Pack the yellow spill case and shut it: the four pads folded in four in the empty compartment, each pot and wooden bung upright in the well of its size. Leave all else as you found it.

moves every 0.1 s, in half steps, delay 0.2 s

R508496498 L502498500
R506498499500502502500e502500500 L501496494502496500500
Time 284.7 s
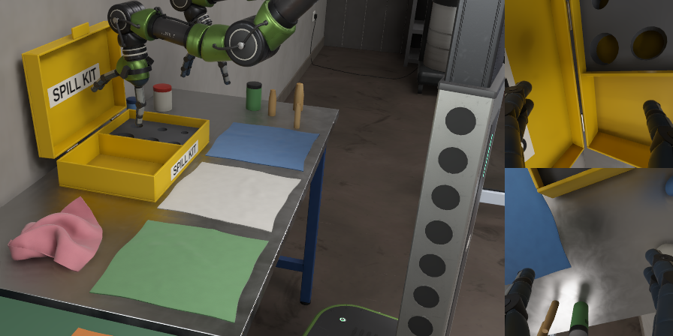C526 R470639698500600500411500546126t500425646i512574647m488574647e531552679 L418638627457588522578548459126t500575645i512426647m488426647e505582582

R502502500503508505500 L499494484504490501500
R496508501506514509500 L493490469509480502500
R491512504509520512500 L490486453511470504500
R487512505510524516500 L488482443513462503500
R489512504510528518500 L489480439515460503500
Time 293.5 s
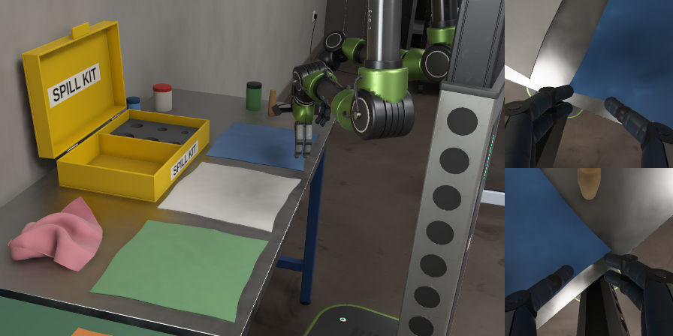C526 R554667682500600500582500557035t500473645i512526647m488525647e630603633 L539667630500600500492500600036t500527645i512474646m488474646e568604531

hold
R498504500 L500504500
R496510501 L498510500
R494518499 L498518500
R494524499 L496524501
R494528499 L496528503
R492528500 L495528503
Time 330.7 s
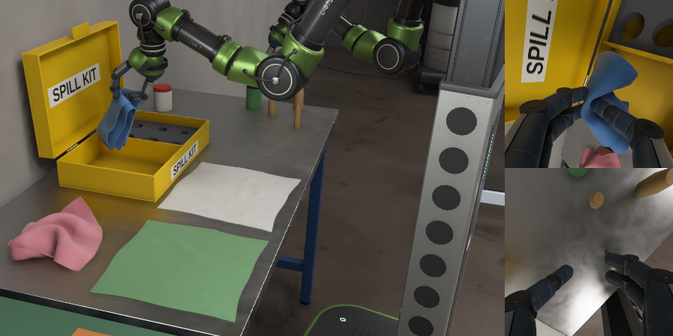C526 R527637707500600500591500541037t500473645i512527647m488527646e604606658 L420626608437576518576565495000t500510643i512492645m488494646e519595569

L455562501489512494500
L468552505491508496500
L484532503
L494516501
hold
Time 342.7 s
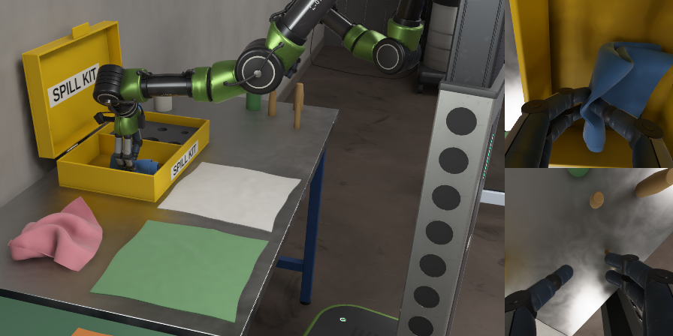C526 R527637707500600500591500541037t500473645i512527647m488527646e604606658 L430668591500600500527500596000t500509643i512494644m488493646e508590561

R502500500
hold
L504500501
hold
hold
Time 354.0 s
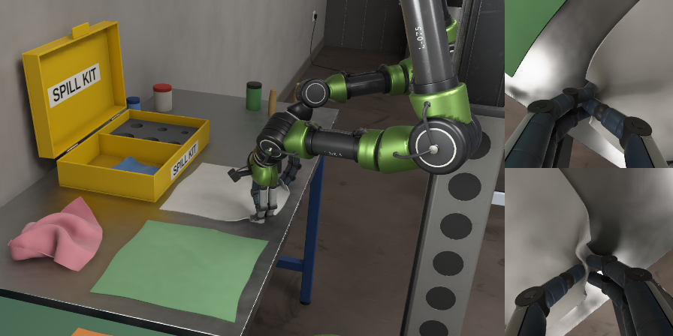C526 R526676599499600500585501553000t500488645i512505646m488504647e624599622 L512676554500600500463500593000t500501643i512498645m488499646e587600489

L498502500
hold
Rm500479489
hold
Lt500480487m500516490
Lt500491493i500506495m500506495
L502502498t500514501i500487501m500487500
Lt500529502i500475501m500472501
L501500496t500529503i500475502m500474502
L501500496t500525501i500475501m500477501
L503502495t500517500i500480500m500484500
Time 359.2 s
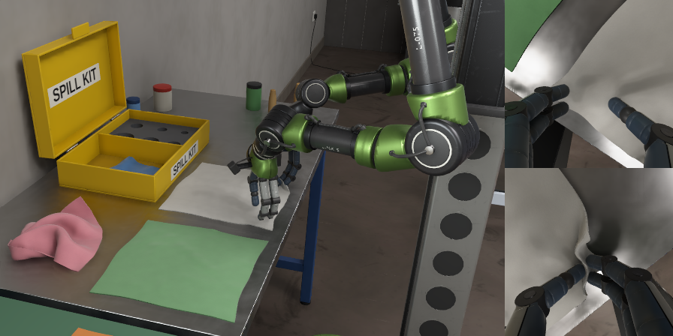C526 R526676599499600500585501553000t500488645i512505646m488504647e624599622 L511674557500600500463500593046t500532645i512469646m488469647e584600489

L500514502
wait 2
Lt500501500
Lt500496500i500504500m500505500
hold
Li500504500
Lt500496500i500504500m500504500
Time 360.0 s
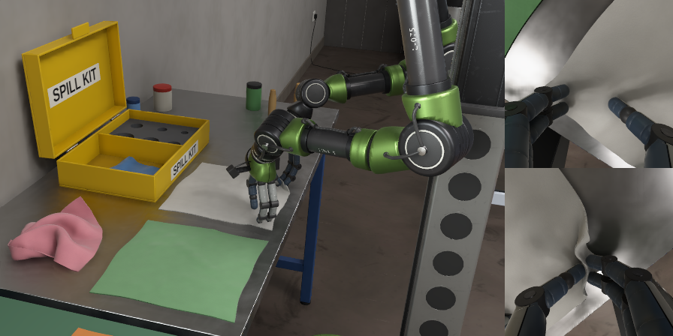C526 R526676599499600500585501553000t500488645i512505646m488504647e624599622 L511676558500600500463500593043t500531645i512470646m488470646e583601489

Lt500496500i500504500m500504500
Lt500496500i500504500m500504500
Lt500496500i500504500m500504500
Lt500496500i500504500m500504500
Lt500496501i500504501m500504501
Lt500496501i500504501m500504501
Lt500496500i500504500m500504500
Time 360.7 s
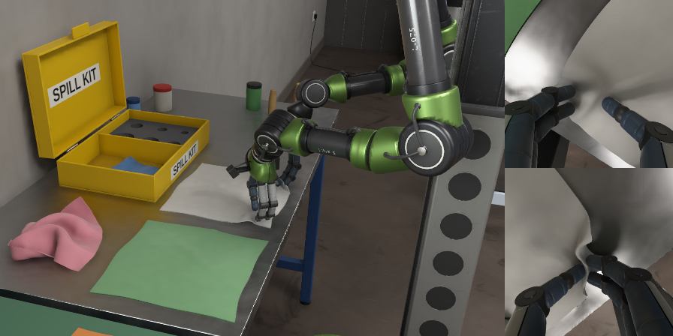C526 R526676599499600500585501553000t500488645i512505646m488504647e624599622 L511676558500600500463500593028t500523645i512478646m488478646e583601489

Lt500494500i500505500m500505500
Lt500494500i500505500m500505500
Lt500495500
Lt500494500i500505500m500504500
Lt500494500i500505500m500505500
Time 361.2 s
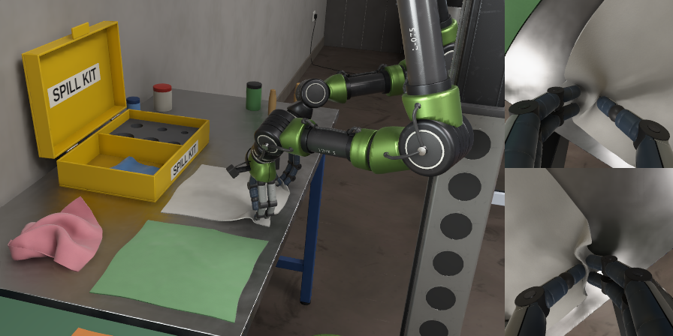C526 R526676599499600500585501553000t500488645i512505646m488504647e624599622 L511676558500600501463499593015t500516646i512484646m488484646e583601489

Lt500494500i500505500
Lt500494500i500505500m500504500
Lt500494499i500505500m500504500
Lt500494499i500505500m500504500
Lt500500499i500505500m500504500
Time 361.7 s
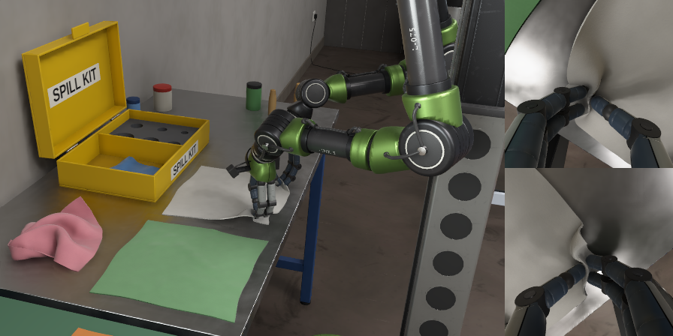C526 R526676599499600500585501553000t500488645i512505646m488504647e624599622 L511676558500600501463499593003t500510646i512490647m488489646e583601489

Li500505500m500505500
Li500506500m500505500
Lt500499500i500506500m500505500
Lt500499500i500506500m500505500
L500506500t500494498i500505498m500504499
Lt500483492i500512493m500511494
Lt500474486i500519489m500518490
Lt500473485i500521489m500519489
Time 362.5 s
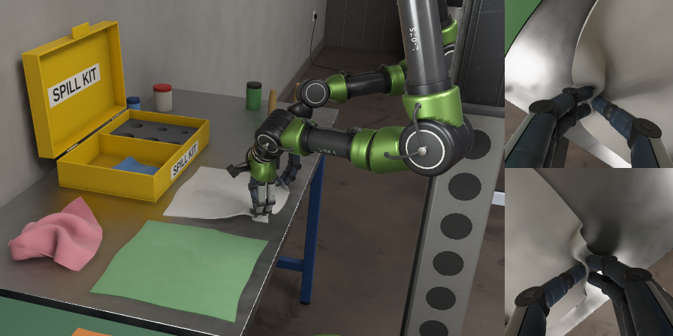C526 R526676599499600500585501553000t500488645i512505646m488504647e624599622 L511676558500600501463499593000t500512646i512496647m488497647e583601489

hold
hold
hold
L500504500
hold
hold
L500506502
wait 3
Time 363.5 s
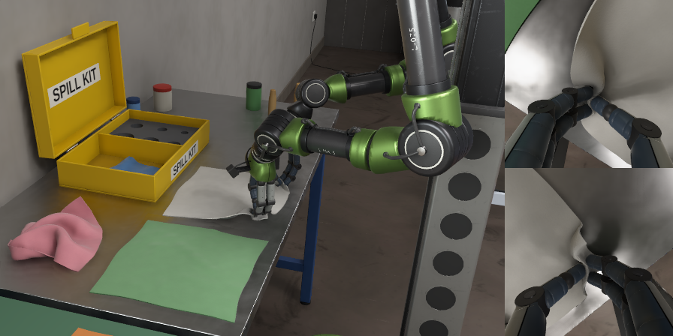C526 R526676599499600500585501553000t500488645i512505646m488504647e624599622 L511676559500600501463499593000t500511645i512496647m488498646e583601489

L500504500
hold
hold
hold
L500504500
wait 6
R500492502 L500492500500498500500
R499476504500498498500 L498478500
R497454505500496500500 L496456499500496500500
R493434506500494500500 L495438497500494500500i500520489
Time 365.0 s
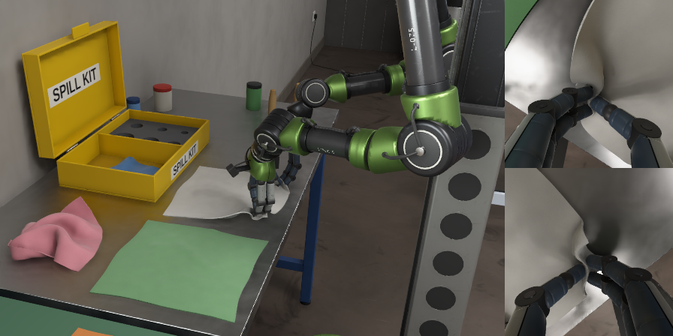C526 R526675599499600500585500553000t500488645i512505646m488504647e624599622 L511675559500600501463500593000t500511645i512497647m488498646e583601489

R493422506500494500500 L495428497500494500500
R491418506 L493424497500494500500
R489418506500496500500 L493424497
R485418507 L491424498
R483420508 L489424498
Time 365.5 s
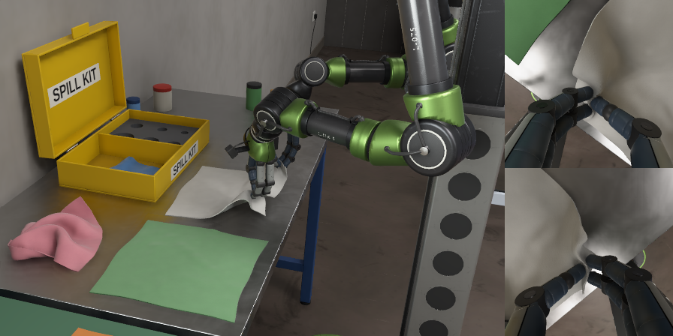C526 R525660600499600500583501556000t500488645i512505646m488504647e625599621 L510661559500600501459499591000t500511645i512497647m488498646e584600489

R483420508 L487424499
R485420507 L487424499
R485418507 L489424498
R485418507 L489422498
R485420507 L490422500498500500500
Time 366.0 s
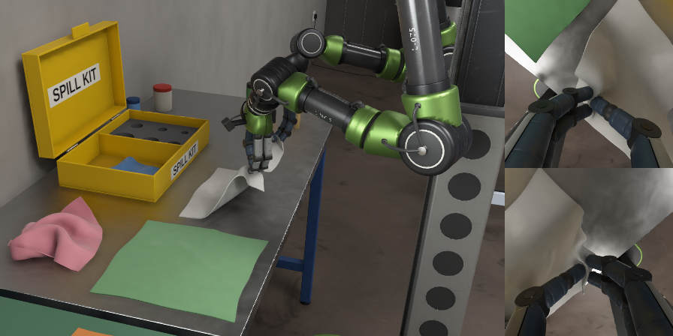C526 R521643601499600500583501556000t500488645i512505646m488504647e621600619 L507645559500600501459499591000t500511645i512497647m488498646e583601491

R485420507 L490422500
R485420505 L488422500
R485418505 L487422499
R487420507 L489422498
R491432506 L491432498
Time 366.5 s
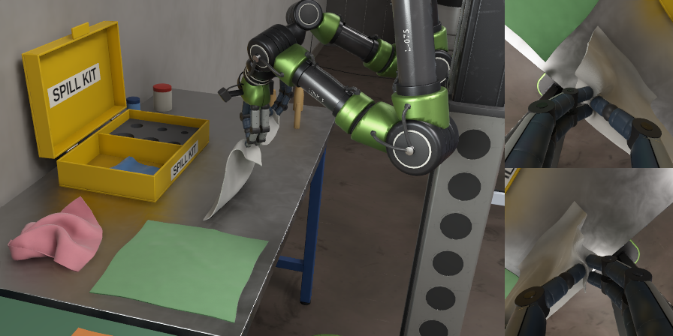C526 R518626603499600499583501556000t500488645i512505646m488504647e613603617 L505629559500600501459499591000t500511645i512497647m488498646e577603495

R493446506 L494446499
R496466503 L496468499
hold
hold
hold
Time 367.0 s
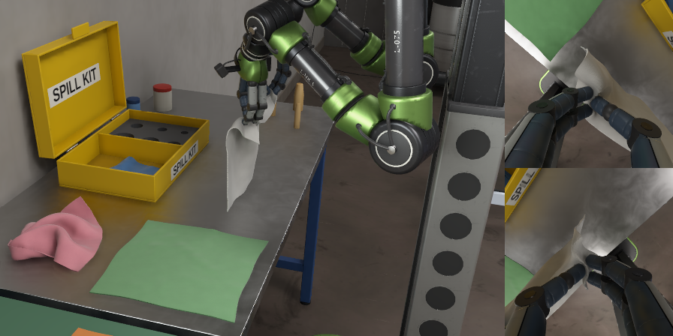C526 R516616603499600499583501556000t500488645i512505646m488504647e605605617 L503618559500600501459499591000t500511645i512497647m488498646e572605499

L502500498
hold
hold
hold
hold
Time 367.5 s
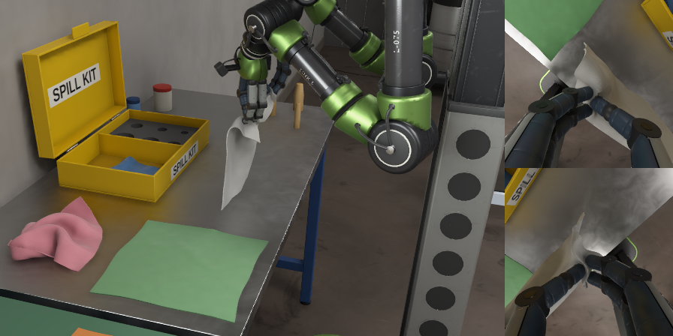C526 R516616603499600499583501556000t500488645i512504646m488503647e604605617 L503618559500600501459500591000t500511645i512497647m488498646e572605499

hold
hold
hold
hold
hold
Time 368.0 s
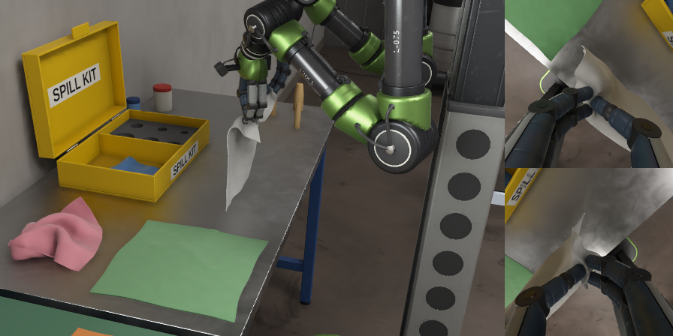C526 R516616603499600499583501556000t500488645i512504646m488503647e604605617 L503618559500600500459500591000t500511645i512497647m488498646e572605499

hold
hold
hold
hold
hold
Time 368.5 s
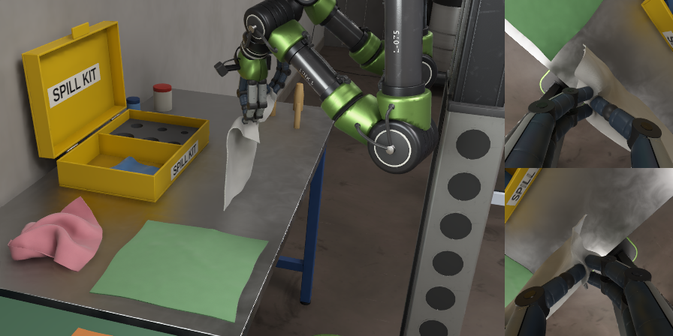C526 R516616603499600499583501556000t500488645i512504646m488503647e604605617 L503618559500600500459500591000t500511645i512497647m488498646e572605499

hold
hold
hold
hold
hold
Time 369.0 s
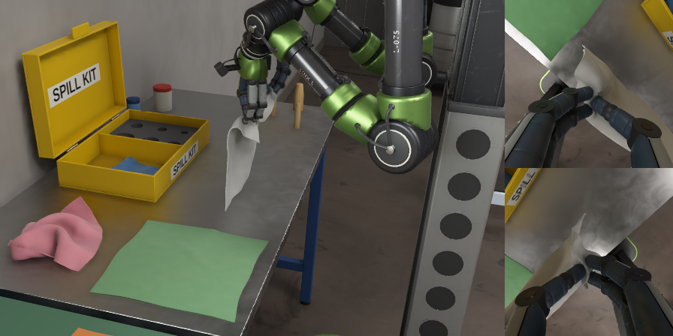C526 R516616603499600499583501556000t500488645i512504646m488503647e604605617 L503618559500600500459500591000t500511645i512497647m488498646e572605499

hold
hold
hold
hold
hold
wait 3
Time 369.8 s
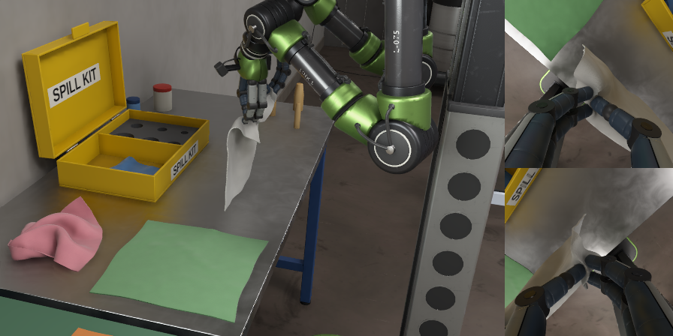C526 R516616603499600499583501556000t500488645i512504646m488503647e604605617 L503618559500600500459500591000t500511645i512497647m488498646e572605499

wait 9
R496510501 L496510501
R490520502 L491520504
R478530504 L479530508
R469536507 L470536512
R457536511 L458536515
R450534514 L452534514
R446532515 L446532515
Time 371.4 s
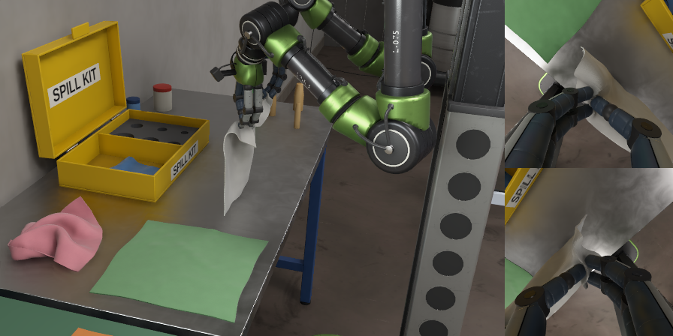C526 R511621604500600500583501556000t500488645i512504646m488503647e602605616 L499624561500600500459500591000t500511645i512497647m488498646e570605501

R446532515 L446532513
R450532514 L448534513
R452536514 L451536512
R454538514 L453538512
R456542513 L455542511
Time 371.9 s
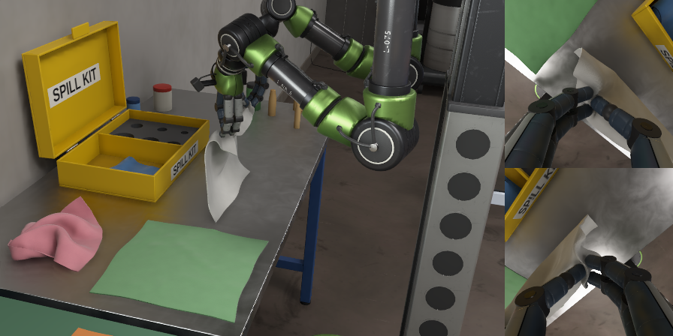C526 R500628607500600500583501556000t500488645i512504646m488503647e594606616 L488631564500600500459500591000t500511645i512497647m488498646e563606506

R456542513 L455544511
R458544513 L457546511
R458544513 L457544511
R458546513 L457546511
R458546513 L457546511
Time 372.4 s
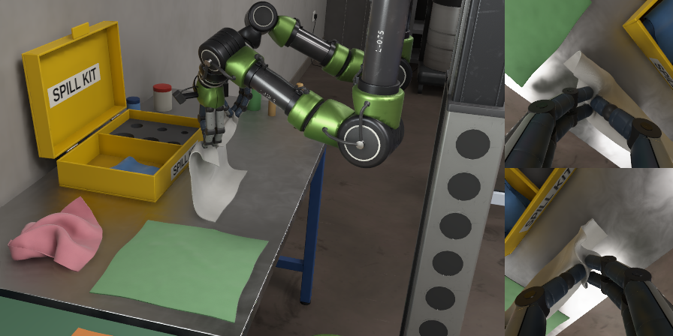C526 R491637610500600500583500556000t500488645i512504646m488503647e588607616 L479639567500600500459500591000t500511645i512497647m488498646e558607509

R458546513 L457546511
R460546512 L459546510
R461544510 L459544510
R467540509 L467540509
R473530508 L473532508
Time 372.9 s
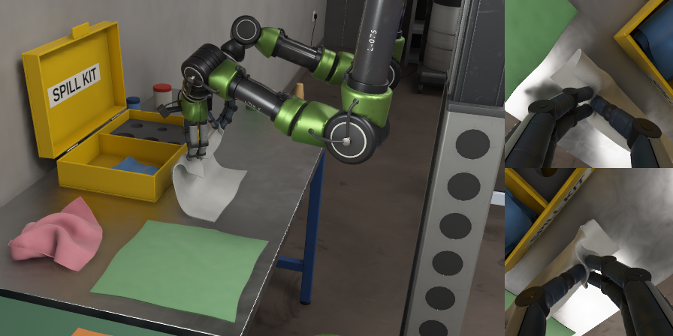C526 R482646612500600499583500556000t500488645i512504646m488503647e581607616 L470649569500600500459500591000t500511645i512497647m488498646e552606513

R485520505
hold
hold
hold
hold
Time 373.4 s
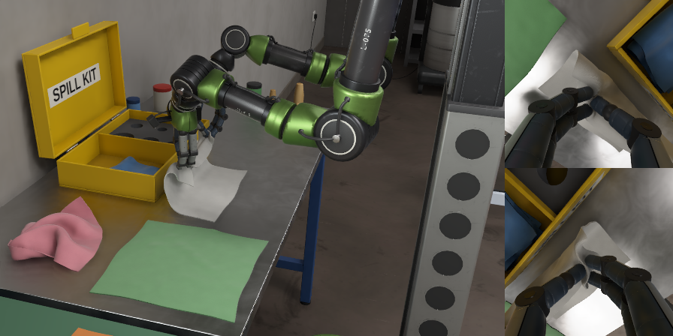C526 R478650613500600500583501556000t500488645i512504646m488503647e579606617 L466653570500600500459500591000t500511645i512497647m488498646e549606514

hold
hold
hold
hold
hold
